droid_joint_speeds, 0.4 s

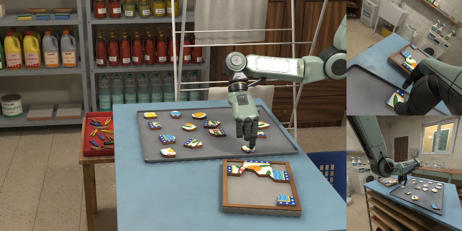R joints -25 14 81 38 -101 -86, 419 293 48, -8 -4 -100, -48 88 1, 22, tips 19 27 149, 20 84 150, 8 52 90, -14 48 80. Torso joints 798. Base. Camera 53 1732 758, 38 -84 -39, -91 -41 1

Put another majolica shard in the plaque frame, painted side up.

[0.00, 0.00, -0.11, -0.01, 0.08, -0.06, 0.85, 0.001, 0.011, 0.000, 0.002, -0.012, 0.000, 0.000, 0.000, 0.000, 0.000, 0.000, 0.000, 0.000, 0.000, 0.000, 0.000]
